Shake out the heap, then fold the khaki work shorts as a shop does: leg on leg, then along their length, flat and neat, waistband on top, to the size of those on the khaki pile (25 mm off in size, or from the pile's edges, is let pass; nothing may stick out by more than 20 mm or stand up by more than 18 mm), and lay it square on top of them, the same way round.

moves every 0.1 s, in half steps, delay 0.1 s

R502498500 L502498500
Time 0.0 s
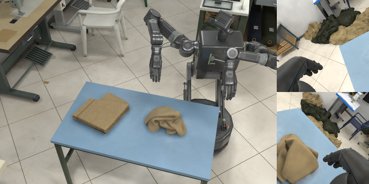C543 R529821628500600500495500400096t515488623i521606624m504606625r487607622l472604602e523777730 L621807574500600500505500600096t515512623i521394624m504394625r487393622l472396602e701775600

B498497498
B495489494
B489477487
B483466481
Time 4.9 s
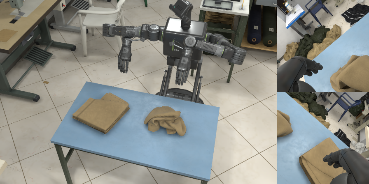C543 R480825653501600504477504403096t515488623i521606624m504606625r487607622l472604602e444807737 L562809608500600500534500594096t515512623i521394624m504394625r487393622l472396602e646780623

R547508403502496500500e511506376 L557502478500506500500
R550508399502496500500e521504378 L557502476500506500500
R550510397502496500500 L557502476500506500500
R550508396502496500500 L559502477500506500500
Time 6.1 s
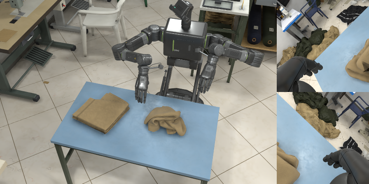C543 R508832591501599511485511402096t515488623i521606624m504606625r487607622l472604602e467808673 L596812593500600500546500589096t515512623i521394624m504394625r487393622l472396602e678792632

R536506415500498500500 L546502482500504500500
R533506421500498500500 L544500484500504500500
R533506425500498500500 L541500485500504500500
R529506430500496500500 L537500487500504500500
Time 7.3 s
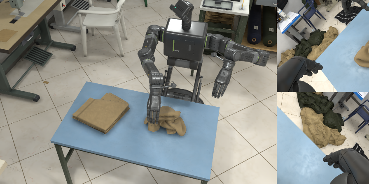C543 R523835556502599514489514402096t515488623i521606624m504606625r487607622l472604602e510800649 L615813585500600500552500585096t515512623i521394624m504394625r487393622l472396602e690797641

hold
hold
R499498506 L499496504
R499496508
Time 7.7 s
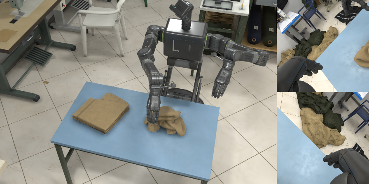C543 R523835556502599514488514402096t515488623i521606624m504606625r487607622l472604602e510800649 L615813584500600500552500586096t515512623i521394624m504394625r487393622l472396602e690797641

L497494506
hold
R499498504500498500500
hold
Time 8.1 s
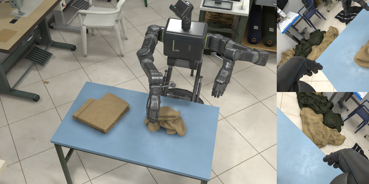C543 R523835557502599514488514402096t515488623i521606624m504606625r487607622l472604602e509800650 L615813585500600500552500586096t515512623i521394624m504394625r487393622l472396602e690797641

hold
R491494517
R482488533498502500500
R468486549
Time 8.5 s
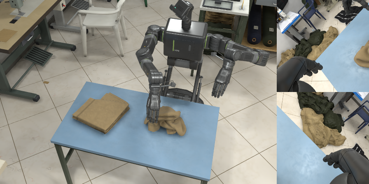C543 R522835558501599514489514402096t515488623i521606624m504606625r487607622l472604602e507801650 L615813585500600500552500586096t515512623i521394624m504394625r487393622l472396602e690797641

R465484558498502500500e414510533
R461480566
R460478570498502500500
R457478575498502500500
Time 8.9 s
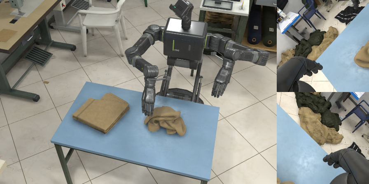C543 R515832570501599512488512401096t515488623i521606624m504606625r487607622l472604602e489803656 L614813585500600500552500586096t515512623i521394624m504394625r487393622l472396602e690797641

R452476581498502500500
R450474584498502500500
R446474590496502499500
R446472594e428500570
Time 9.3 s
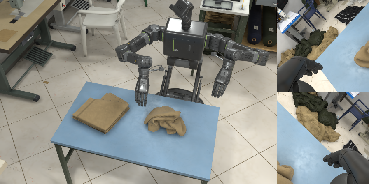C543 R506827586501600509486509401096t515488623i521606624m504606625r487607622l472604602e473806667 L615813585500600500552500586096t515512623i521394624m504394625r487393622l472396602e690797641

R443470595498502500500e433496573
R441470597498502500500e438496578
R441470597498502502500e441498585
R441470599496502501500
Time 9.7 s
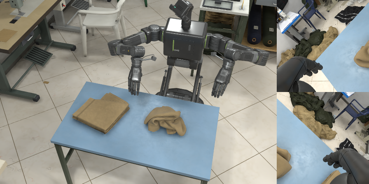C543 R495822604501600507485507401096t515488623i521606624m504606625r487607622l472604602e459806682 L615813585500600500552500586096t515512623i521394624m504394625r487393622l472396602e690797641

R443470597
R443470595498502500500
R444472593498502500500 L500498502
R447472588498502500500
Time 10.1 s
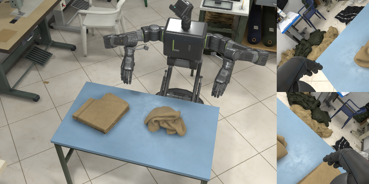C543 R484817623500600504483504402096t515488623i521606624m504606625r487607622l472604602e450806700 L614813585500600500552500586096t515512623i521394624m504394625r487393622l472396602e690797641

R450474584498502500500
R455476579498502500500
R457478575498502502500
R458478569498500502500
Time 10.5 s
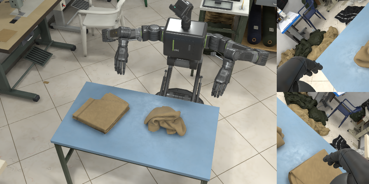C543 R474812640501600502482502402096t515488623i521606624m504606625r487607622l472604602e445805718 L614813585500600500552500586096t515512623i521394624m504394625r487393622l472396602e690797641

R461480564498500500500
R469482557498502500500
R472484550
R482488533
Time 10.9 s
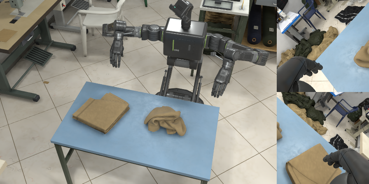C543 R467809652500600500481500402096t515488623i521606624m504606625r487607622l472604602e444805733 L614813585500600500552500586096t515512623i521394624m504394625r487393622l472396602e690797641

R493494517500500500500
hold
R502498500
hold
